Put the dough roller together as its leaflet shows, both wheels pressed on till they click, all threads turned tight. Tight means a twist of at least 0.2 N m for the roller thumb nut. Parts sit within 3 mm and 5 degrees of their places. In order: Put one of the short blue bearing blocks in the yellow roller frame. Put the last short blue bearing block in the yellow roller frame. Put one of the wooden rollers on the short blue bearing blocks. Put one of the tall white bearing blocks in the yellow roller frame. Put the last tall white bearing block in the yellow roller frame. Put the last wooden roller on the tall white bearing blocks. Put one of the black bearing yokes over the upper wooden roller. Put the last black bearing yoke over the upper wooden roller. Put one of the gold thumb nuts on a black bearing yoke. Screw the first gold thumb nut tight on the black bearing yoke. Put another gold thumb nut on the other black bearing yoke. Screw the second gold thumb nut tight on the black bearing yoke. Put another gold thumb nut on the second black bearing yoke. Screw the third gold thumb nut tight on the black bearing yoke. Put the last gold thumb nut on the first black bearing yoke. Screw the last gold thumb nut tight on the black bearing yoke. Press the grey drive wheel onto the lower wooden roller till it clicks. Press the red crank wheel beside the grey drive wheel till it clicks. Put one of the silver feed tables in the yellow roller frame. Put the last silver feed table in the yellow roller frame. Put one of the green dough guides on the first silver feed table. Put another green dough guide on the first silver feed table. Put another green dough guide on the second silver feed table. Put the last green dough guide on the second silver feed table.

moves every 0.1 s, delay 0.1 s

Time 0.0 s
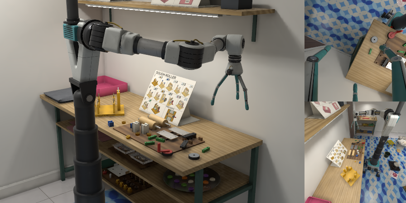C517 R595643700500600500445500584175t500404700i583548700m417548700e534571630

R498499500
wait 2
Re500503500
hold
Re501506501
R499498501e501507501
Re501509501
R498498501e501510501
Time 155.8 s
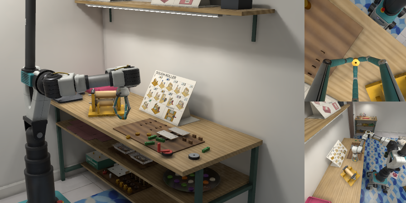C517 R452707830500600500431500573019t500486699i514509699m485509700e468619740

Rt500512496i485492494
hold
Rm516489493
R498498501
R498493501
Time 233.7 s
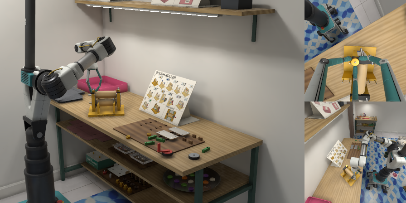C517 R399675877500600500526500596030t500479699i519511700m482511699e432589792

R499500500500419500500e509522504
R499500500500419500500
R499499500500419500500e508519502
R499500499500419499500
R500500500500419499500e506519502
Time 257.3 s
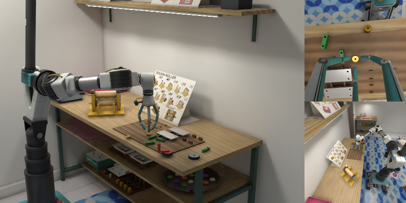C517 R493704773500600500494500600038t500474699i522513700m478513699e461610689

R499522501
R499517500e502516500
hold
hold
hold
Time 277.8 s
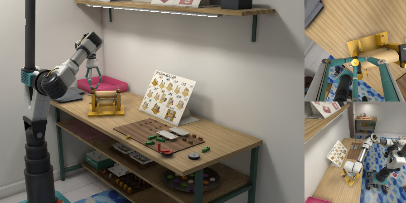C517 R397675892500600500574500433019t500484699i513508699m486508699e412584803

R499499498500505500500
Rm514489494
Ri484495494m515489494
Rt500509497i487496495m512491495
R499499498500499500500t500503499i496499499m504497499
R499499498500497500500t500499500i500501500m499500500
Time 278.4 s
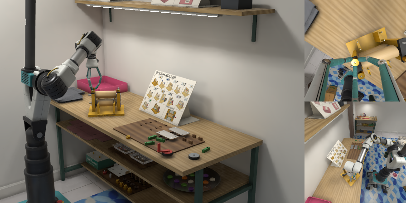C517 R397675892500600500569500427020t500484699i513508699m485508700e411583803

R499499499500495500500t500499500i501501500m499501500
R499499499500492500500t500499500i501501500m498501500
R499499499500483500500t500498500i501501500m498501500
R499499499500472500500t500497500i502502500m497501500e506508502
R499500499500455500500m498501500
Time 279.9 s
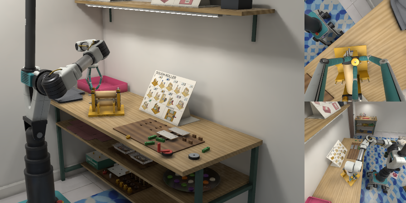C517 R397675892500600500540500592030t500479699i519511700m481510700e422596803

R499500500500419499500e505515502
R499500499500419499500
R499499500500419500500e504515502
R499500499500419500500
R500500500500419500500e503513502
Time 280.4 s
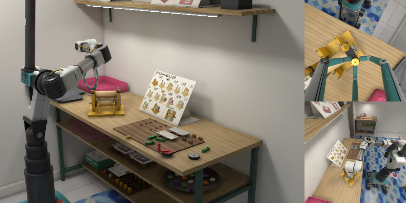C517 R397675891500600500437500577030t500479699i519511700m481510700e425602803

R499500499500419500500
R499499500500419500500
R499500500500419500500e501512502
R499500500500419500500
R499500500501419499500e502508500
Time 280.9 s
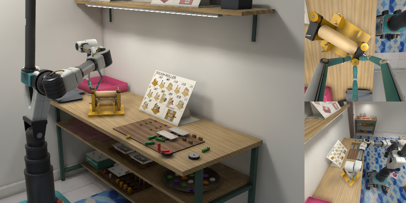C517 R397675892499600500402499479030t500479699i519511700m481510700e426607804

R498500499501423499500
R499500499500444500500
R499500499500467500500
hold
hold
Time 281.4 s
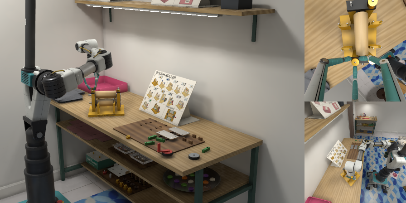C517 R397675892500600500455500411030t500479699i519511700m481510700e427610804

hold
hold
R499500500500501500500t500502500i497498500m504498499
R499500500500503500500t500505500i495497500m506497499
R499500500500504500500
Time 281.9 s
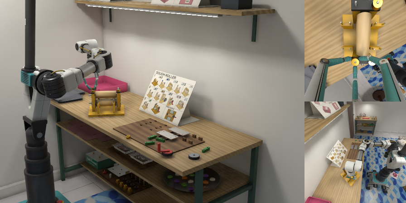C517 R397675892500600500459500409027t500480699i517510700m483509700e427610804

R499500500500505500500t500505500i495497500m500501500
R499500499500509500500t500501500i497499499m502499500
R499500499500516500500t500506498i490495496m509494497
R499500499500534500500t500510496i485492494m515490494e499495500
R499500500500552500500
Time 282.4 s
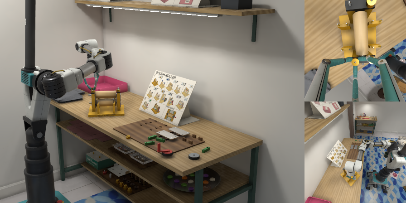C517 R397675892499600500448500415021t500483699i515508699m485509700e427610804

R499499500500566499500
R499499500500572499500m513492495e496490500
R499499499500575500500
R499499499500576500500t500511496i484492494m514490494
R499499499500576500500t500509497i486494495m512491495e497489498
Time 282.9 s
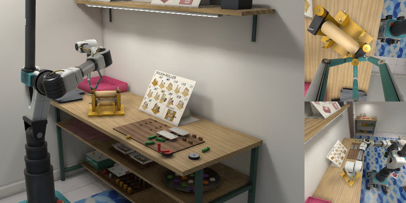C517 R397675892500600500401500487020t500484699i514508699m486509699e426607804

R499499500500576500500t500511496i484493494m514489494
R499499500500576500500t500512496i482491493m516488493
R499500499500576500500t500514495i481490492m518488492e495489500
R499499499500576500500
R499499499500576500500m518488493e494486500
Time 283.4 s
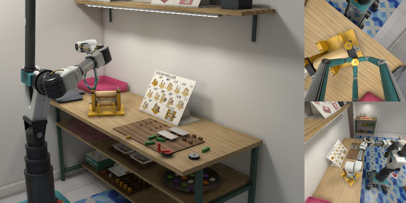C517 R397675892500600500438500578019t500484698i514508699m486508699e425603804

R499499500500576500500
R499499499500576500500e493486499
R499499499500577500500
R499499499500577500500e491484499
R499499499500577500500
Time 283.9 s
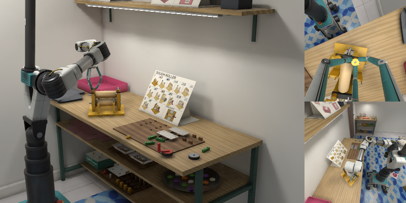C517 R397675892500600500536500593019t500484698i514508699m486508699e423597803

R499499499500576500500
R499499500500576500500e489485499
R499499499500576500500
R499499500500576499500e485483499
R499499499500576500500
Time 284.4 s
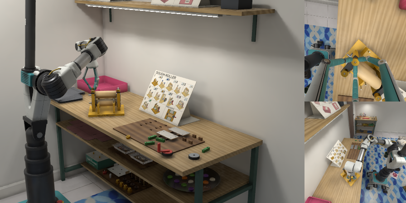C517 R397675892500600500598500517019t500484698i514508699m486508699e419591803

R499499500500576500500e483484501
R499499499500573500500m518486492
R499499499500554499500t500509498i487494496m512490495
hold
hold
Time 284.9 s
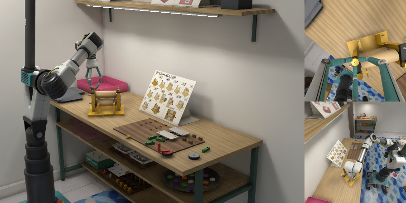C517 R397675892500600500573500432020t500484699i514508699m485508699e413584803

Ri487493495
hold
hold
R499499500500499500500t500508497i489495496m510493496
R499499500500498500500t500503499i496498499m504497499
R499499500500495500500t500499500i501500500m499500500
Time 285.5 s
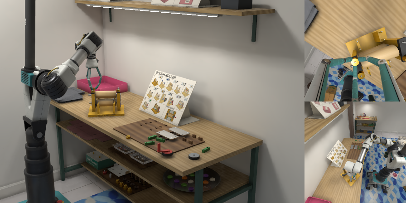C517 R397675892500600500569500428020t500484699i514508699m485508699e412584803

R499499499500492500500i501501500m499500500
R499499499500484500500t500498500i502501500m499501500
R499499499500473500500t500497500i502501500m498501500e506506499
R499500499500455500500i502501500
R499500500500439500500i502501500e513516501
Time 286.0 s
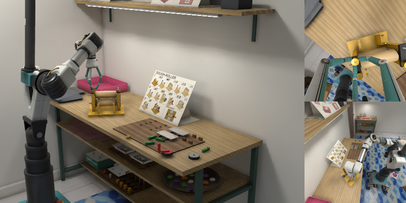C517 R397675892500600500579500439026t500481699i516510700m483509700e413585803

R499500500500427500500t500499500m499501500
R500500500500422500500e515519500
R499500499500420500500i501500500
R499500499500419500500e512518501
R499499499500419500500
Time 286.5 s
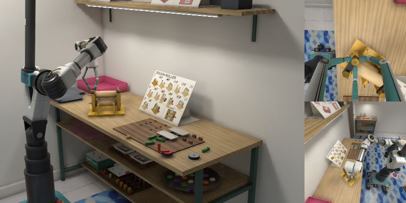C517 R397675892500600500596500527030t500479699i518511700m481510700e419591803

R500499500500419500500e510519502
R500500499500419500500
R499500500500419500500e507517502
R499500499500418500500
R499499500500418500500
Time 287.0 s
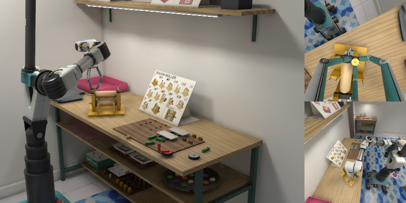C517 R397675892500600500519500598030t500479699i519511700m481510700e423598803

R499500499500419500500e504515503
R499500500500419500500
R499500500500419499500
R499500499500419499500e502513503
R499500499500419499500
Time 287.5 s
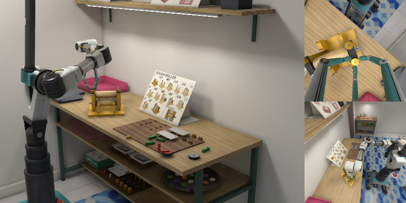C517 R397675892500600500421500562030t500479699i519511700m481510700e425604803

R499499499500419500500
R499500499500418500500e502512502
R499500500500418500500
R499500500500418500500e500507501
R499500500500423500500
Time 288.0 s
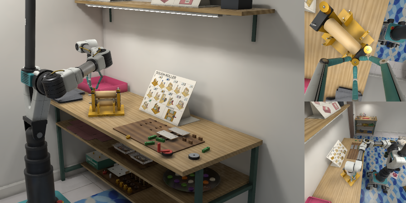C517 R397675892500600500410500457030t500479699i519511700m481510700e426608804

R499499500500443500500
hold
hold
hold
hold
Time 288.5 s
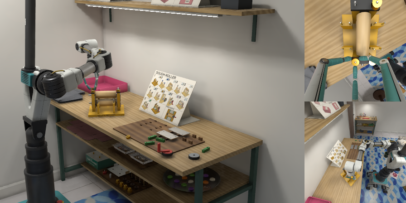C517 R397675892500600500459500409030t500479699i519511700m481510700e426610805

hold
R499500499t500502501i497498500m503499500
R499501499500502500500t500504501i495497500m505498500
R499501499500504500500t500505500
R499500499500506500500t500506500i495497500m505497500
R499500499500509500500t500503499i498499499m502499499
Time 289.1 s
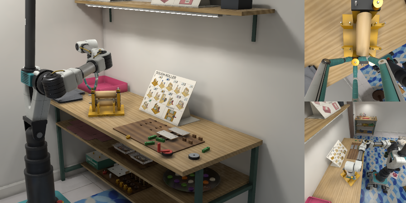C517 R397675892500600500459500409023t500482700i515509700m485509700e427610804

R499500499500516499500t500508497i491495496m509494496
R499500500500533499500t500513495i483491493m516490493
R499500500500552500500t500516494i479490492m519488492e498493500
R499499500500565500500m519488492
R499499499500572500500
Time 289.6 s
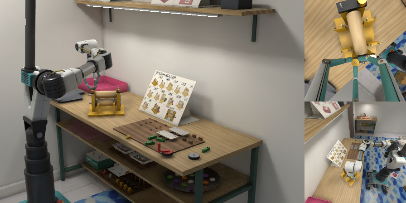C517 R397675892500600500433500426019t500484699i514507699m486509699e426610804

R498499499500575500500i479492492m518487492e498491499
R498499500500576500500
R498499500500576499500
R498499500500576500500e496490500
R499499500500576500500
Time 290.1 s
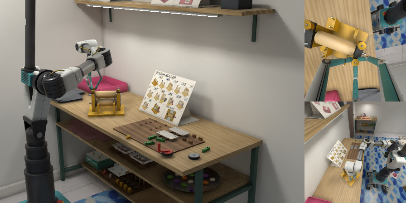C517 R397675891500600500401500516019t500485699i514507699m486509699e426606804

R499499500500576500500e496488499
R499499500500577500500
R499499500500577499500i479493492m518486492e494487500
R499499500500577499500
R499499500500576500500e493486500
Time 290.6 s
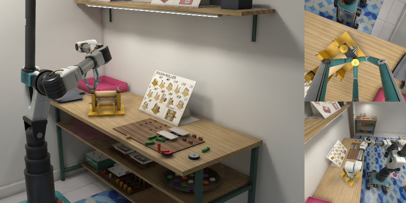C517 R397675891500600500464500593019t500485699i514507699m486509699e424601803

R500499500500576500500
R500499500500576500500e491484499
R500499500500576500500
R500499500500576499500
R500499499500576499500e489485500
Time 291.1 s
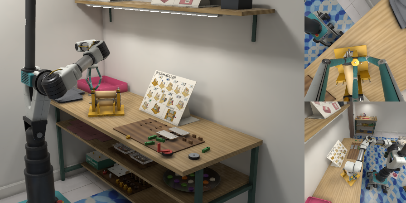C517 R397675892500600500561500579019t500485699i514507699m486508699e421595803

R500499499500577500500
R500499499500577500500t500514496i479494493m519488493e487483499
R500499499500577500500
R500499499500576500500e483482500
R499499498500572500500m520487491
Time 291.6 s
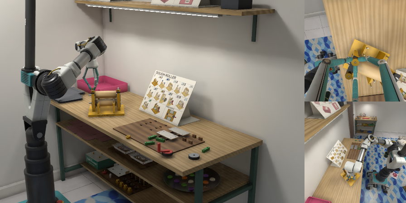C517 R397675892500600500599500488019t500484699i513508699m486508699e417589803

R499499498500553499500
R499499498500531499500
Ri479493492m519488492
R499499498500505500500
hold
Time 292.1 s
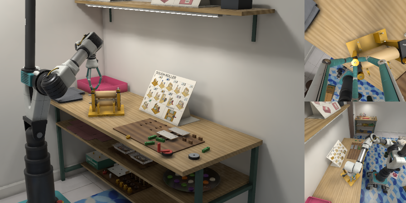C517 R397675892500600500570500429019t500485699i513508699m485508699e412584803

hold
R499499498500499500500t500510497i484495495m515491495
R499499498500497500500t500503499i495498498m505497498
R499499498500495500500t500499500i501500500m499500500
R499499498500491500500t500499500i501501500m499501500
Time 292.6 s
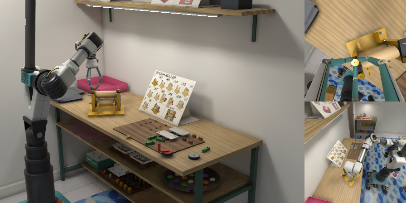C517 R397675892500600500570500428020t500484699i514508699m485509699e413584803

R499499499500483500500t500499500i501501500m498501500
R499499499500472500500t500498500i501501500m498501500
R499499499500455500500t500497500i502502500m498502500e510512501
R499499499500439500500i502501500m499501500
R500499499500428500500i502501500m499501500e514518501
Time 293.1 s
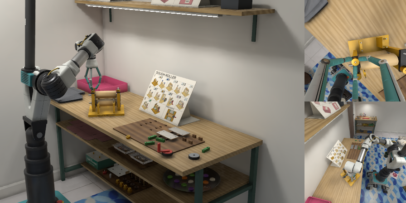C517 R397675892500600500587500451026t500481699i516510699m482510700e415586803

R499500499500422500500t500499500
R500500500500420500500e512520503
R499500500500419500500i501500500
R499500499500419500500e510518502
R499500499500419500500
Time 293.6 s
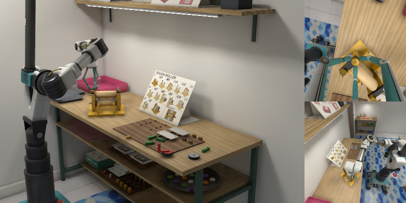C517 R397675892500600500587500549030t500479699i518511700m481511700e420593803

R499500499500419500500e508517503
R499499499500419500500
R499499500500419500500e507517501
R499500500500419500500
R500500500500419500500e503515504
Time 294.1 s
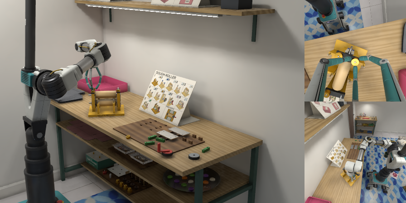C517 R397675892500600500496500600030t500478699i519511700m481511700e424600803

R499500499500419500500
R499499500500419500500e503513501
R499500499500418500500
R499499499500418499500e502511501
R499500499500419499500
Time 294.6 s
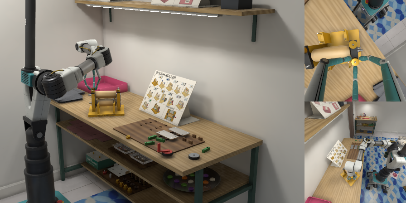C517 R397675892499600500409499542030t500478699i519511700m481511700e426605804

R499500500500419499500e500509502
R499500500500419500500
R499500500500419500500
R499500499500423500500e501510502
R499500499500443500500
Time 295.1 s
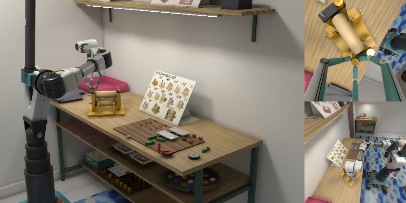C517 R397675892500600500421500438030t500478699i519511700m481511700e426609804

R499500499500466500500
hold
hold
hold
hold
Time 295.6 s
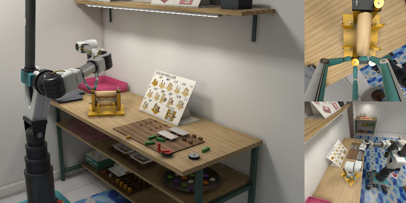C517 R397675892500600500461500408030t500478699i519511700m481511700e427611804

R499500500500502500500t500503500i497499500m502498500
R499500500500503500500t500505500i496498500m504497500
R499500500500504500500t500505500i496497500m504497500
R498500499500505500500t500505500i496497500m505498500
R499500499500509500500t500501500i496497500m500500499
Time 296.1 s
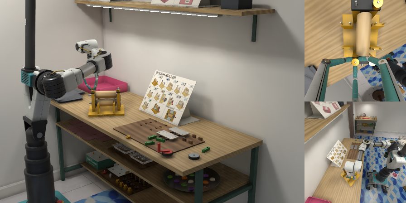C517 R397675892500600500459500409023t500483700i516509700m484509700e427611805

R499500499500516500500t500504499i495497498m506497498
R499500499500533499500t500510496i488494495m513492495e498496501
R499500500500552499500t500512496i486494494m514491495
R499499499500566499500e498492499
R499499499500572500500
